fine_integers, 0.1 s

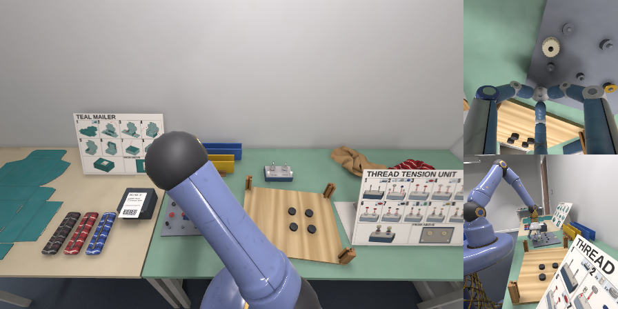R 407 52 37, -9 -20 -98, 88 -47 1, 23, tips 0 -21 132, 17 10 132, -16 9 133. Base. Camera 18 126 789, 69 -22 -69, -31 -95 0
40749,5173,3698,25739,15503,-2787,2318,0,-2057,13243,1725,995,13202,-1598,888,13284,0,0,0

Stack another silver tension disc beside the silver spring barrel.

42267,2718,7071,25774,15682,-2591,810,0,-1803,13027,1327,726,12957,-1101,634,12964,0,3,0
